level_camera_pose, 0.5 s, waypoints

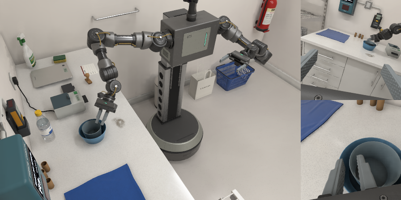R -270 952 859, -33 58 -74, -94 -10 33, 22. L 472 791 1169, -77 7 -63, -64 -4 77, 110. Camera 1066, 0 68 74, 100 0 0
R432738465467558426406490533022 L618698542423507437436496577110

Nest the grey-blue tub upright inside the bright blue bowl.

R437721476467558426406490533022
